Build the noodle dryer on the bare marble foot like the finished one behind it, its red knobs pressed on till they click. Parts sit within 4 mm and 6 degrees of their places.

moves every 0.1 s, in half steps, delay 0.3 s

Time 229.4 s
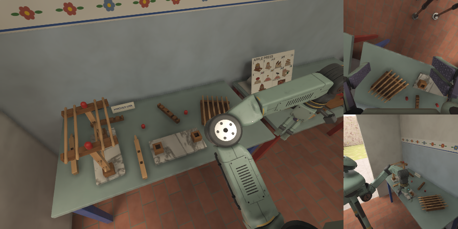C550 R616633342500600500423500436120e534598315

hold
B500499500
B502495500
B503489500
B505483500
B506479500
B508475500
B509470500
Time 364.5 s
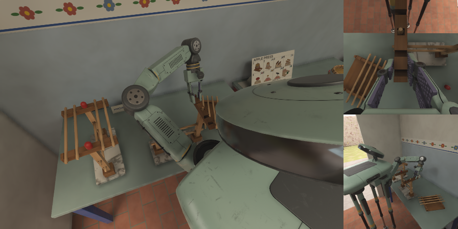C550 R528641393516589456406500467027e463603350

R500502500501500502524
hold
hold
hold
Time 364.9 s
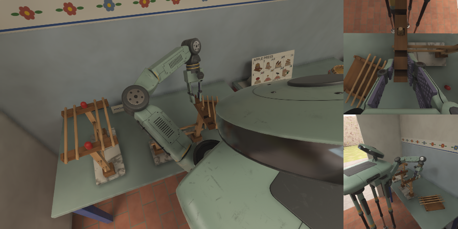C550 R528641393516588456406500467027e464603350

hold
hold
R500494500
R500472500
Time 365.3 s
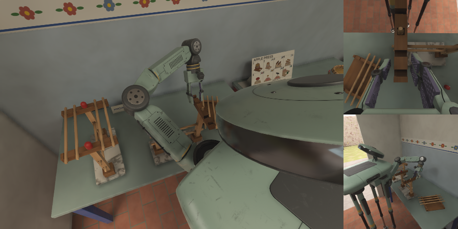C550 R528641393515589456406500467051e464603350

R500448500500498500500
R493434499502490499500
R482434500504478503500
R470446502506464503500e486482464
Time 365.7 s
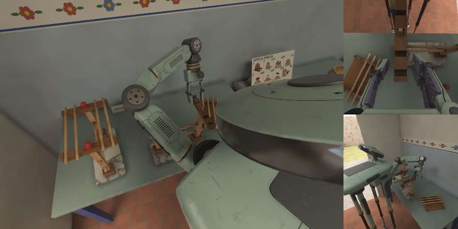C550 R528637393515589456406500467052e465600350

R462460504507452505500e476492454
R451472505507446505500e471494445
R446478505508446507500e470504448
R442486506507446510500e472502447
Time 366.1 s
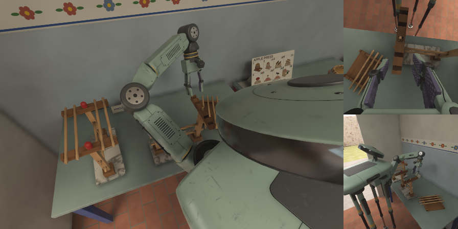C550 R523624394522591464415500448052e462596342

R437492506506446508500e479490439
R436500507505446509500e480492440
R433508506506446511500e477510451
R430518505504446512500e478512453
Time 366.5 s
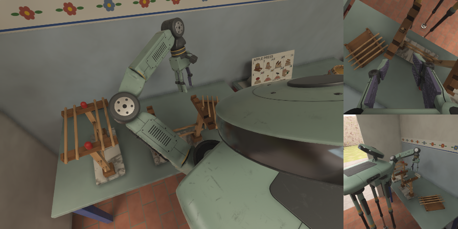C550 R511620395529594480442500418051e456595330

R429524506503446510500
R429532506501446511500e487504453
R426542505499446512500e481520463
R427554507499446512500e482524466
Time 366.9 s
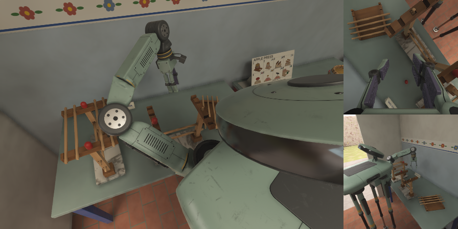C550 R496623397527596494480500402052e452597319

R427564507499444512500
R432570504497446511500e485522472
R434578503497448511500e481538481
R437586504496450509500
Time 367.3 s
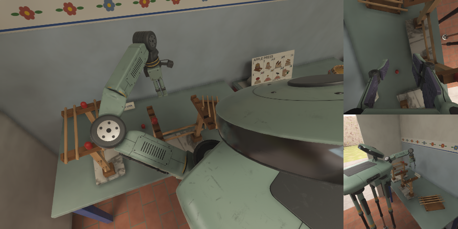C550 R482631398521598503516500401052e449600313

R443588503495454507500
R449592502495456507500
R454596503495458507500
R456600503495458507500
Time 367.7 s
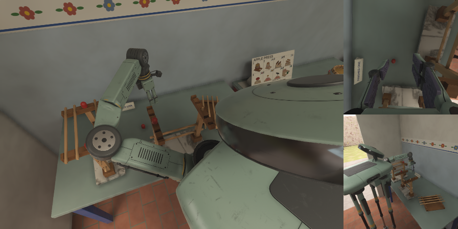C550 R466650399510599507557500418052e445607307

R462598502495462507500
R467600501494464505500
R470600502495464503500
R474592502495468503500
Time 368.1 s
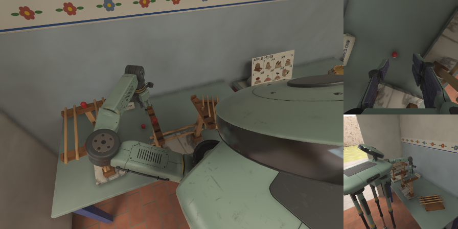C550 R456672400504600505580500440052e443612308

R478580500496474505500
R488546499499486503500
R497514499
hold
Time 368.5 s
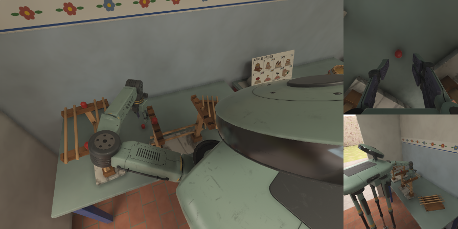C550 R450692401501600500592500461052e442620312

R500498500500500500500
R500500500
Re507472505
Re515446512
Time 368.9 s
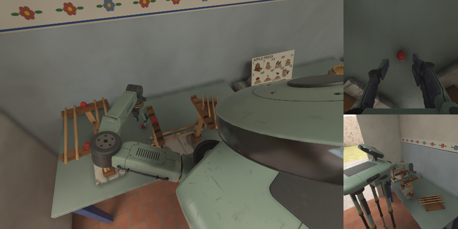C550 R449696400500600500594500465052e441621311

Re519438515
Re522440516
Re524444517
Re519458515
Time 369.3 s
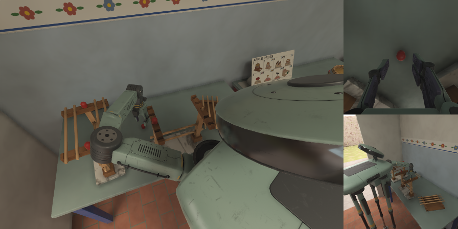C550 R449696400500600500594500465052e444611313

hold
hold
hold
R500520500e489524501
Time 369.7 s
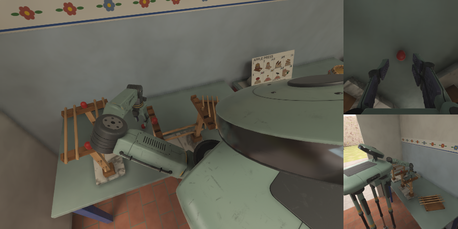C550 R449696400500600500594500465052e448603316

R501542502e479548499
R501550502e477558499
R501544502e481554499
R500536500e487540498
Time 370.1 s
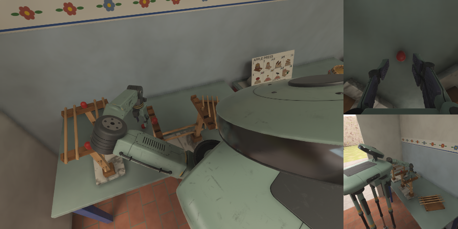C550 R449701401500600500594500465052e446608316

R500524500
R500514500
hold
hold
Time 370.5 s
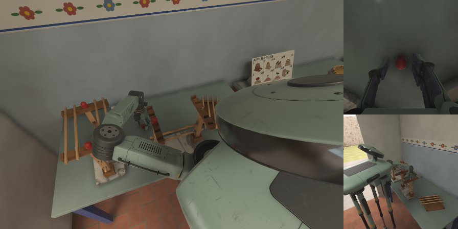C550 R449708401500600500594500465052e443617316

R500500500500500500463
hold
hold
hold
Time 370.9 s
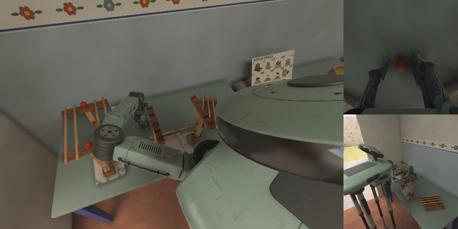C550 R449709401500600500594500465050e443617316

hold
hold
hold
hold
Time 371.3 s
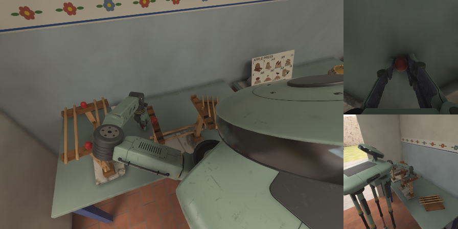C550 R449709401500600500594500465024e443617316

R500496500
R500476500
R500456500
R502444499
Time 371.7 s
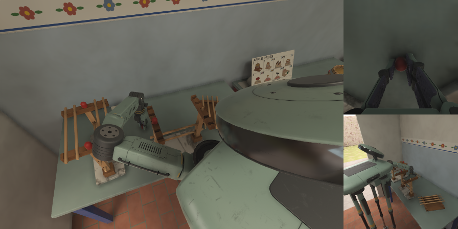C550 R449709401500600500594500465024e443617316

R502444499e503484489
R500464500e500496491
Re497504499
R500500500
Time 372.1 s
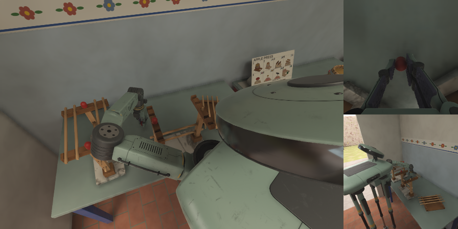C550 R450698401500600500594500465024e444612314

R500500500
R500494500
R500466500e502492495
R501430502e501494488
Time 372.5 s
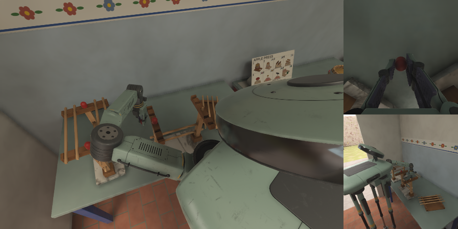C550 R450696401500600500594500465024e444612313

R503404501e498498488
R504394500e501494493
R508390503e503490501
R512388505e505486509
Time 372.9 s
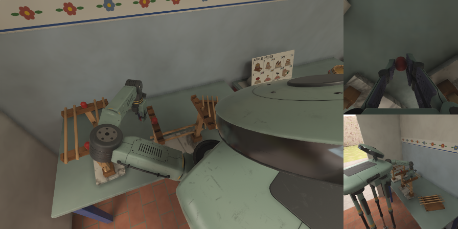C550 R450683401500600501594500465024e444611311

R514386506e512472514
R518388509
R525388509498500501500
R531392508
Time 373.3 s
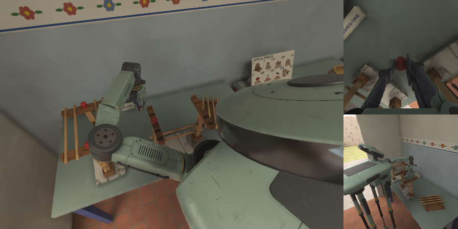C550 R452659402500600501594500465024e445607312

R545398504
R557412497e515478519
R575426488e512486514
R588444479
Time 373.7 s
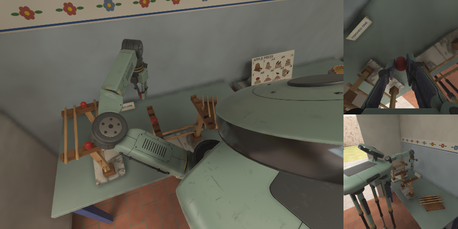C550 R459636403500600500594500465024e451597316

R601462470
R604478466e502498504
R603490464e496506509
R605498463
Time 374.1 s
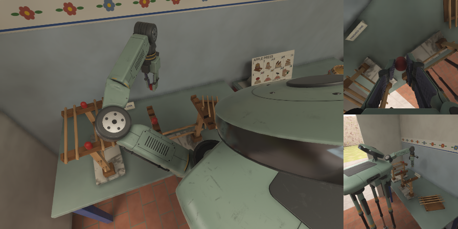C550 R478623398499600500594501465024e455592316

R608500460e505496513
R605502459e503504523
R606504461e508498528
R606502461e511502542
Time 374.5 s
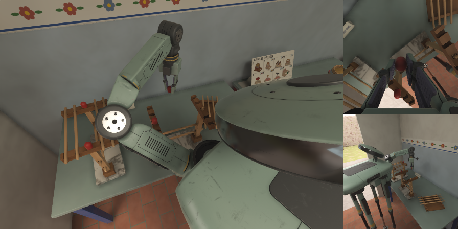C550 R500621390499600500594501465024e455591318

R609504459e516500548
R600514463e515506555
R574532473e508512545
R545546483e500514527
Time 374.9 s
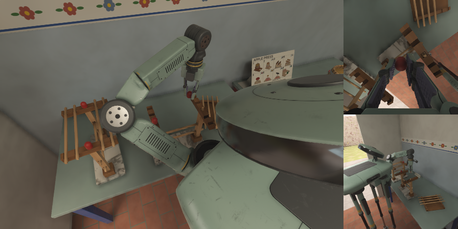C550 R523622380499600500594501465024e458591326

R520536492e498510510
hold
hold
hold
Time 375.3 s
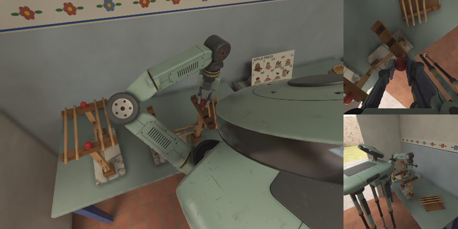C550 R534629376499600500594501465024e459593332

R499502503
R499506503
R500510500
R500512500
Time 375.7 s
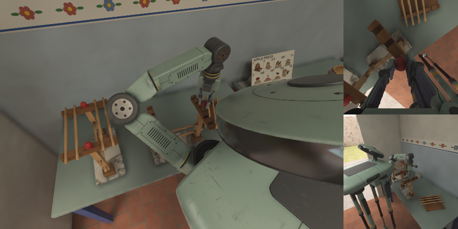C550 R534629376500600500594500465024e459593332

R498512501
R500510500
R500510500
R500510500
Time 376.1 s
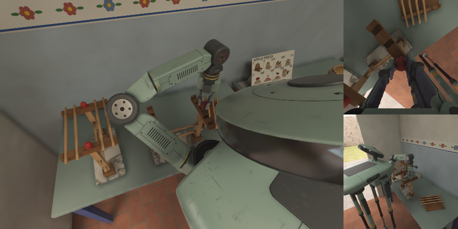C550 R534632376500600500594500465024e459594333

R500510500
R500510500
R500510500
R500510500
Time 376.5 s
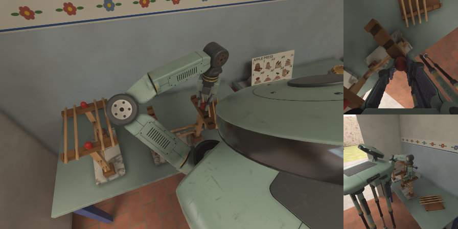C550 R534634376500600500594500465024e458594333

R500510500
R500510500
R500512500
R500516500
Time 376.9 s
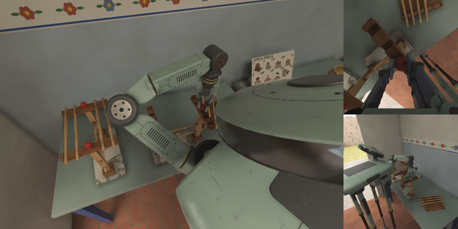C550 R534636376500600500594500465024e458595333

R498520501
R499500503
R501494502500500500500
hold
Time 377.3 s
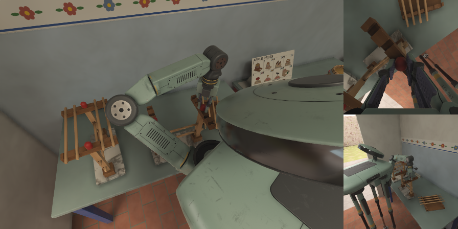C550 R534637376500600500594500465024e457595333

hold
hold
R500498500
R500496500
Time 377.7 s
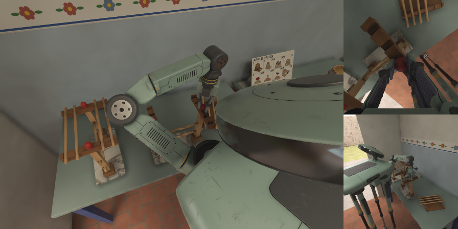C550 R534636376499600500594501465023e458595333

R500492500
R501490502
hold
hold
hold
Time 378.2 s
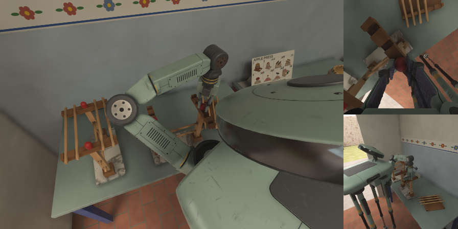C550 R534635376499600500594501466023e458594333

R500502500
R500506500502500499526
hold
R500502500
hold
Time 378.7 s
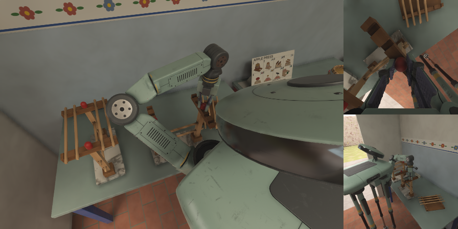C550 R534635376499600500594501465023e458595333

hold
hold
R500496500
R500476500
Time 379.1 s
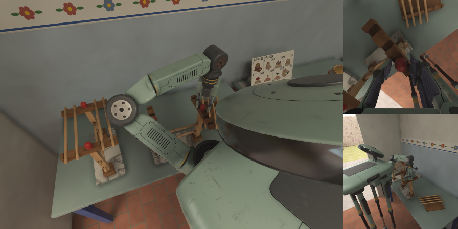C550 R534636376500600501594501465049e458595333

R500456500
R501450497
R501456497
R500472500
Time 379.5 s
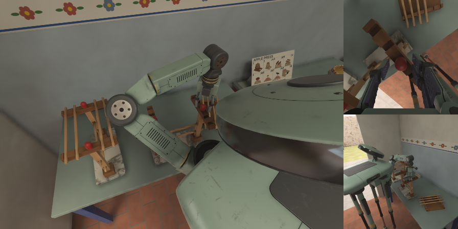C550 R534632376500600501594500466050e459593332

hold
hold
hold
hold
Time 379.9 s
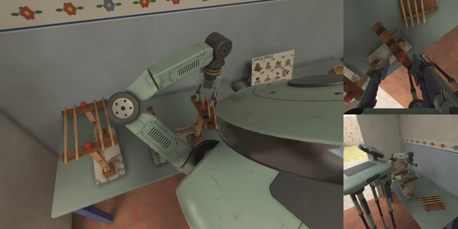C550 R534625376500600501594501465050e460591332

hold
B499498500
B497495500
B495492500
B493489500
B492485500
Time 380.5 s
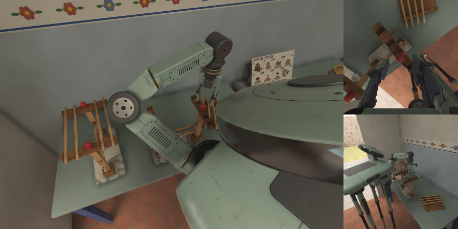C550 R535625376500600501594501466050e461591332

B490481500
R501500502 B488478500
B486476500
B484473500
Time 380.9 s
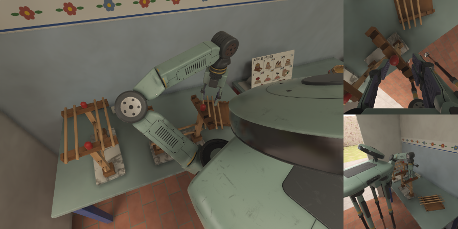C550 R541625377500600501594501465050e466591333

B483471499
B481468499
B480466500
B479464500
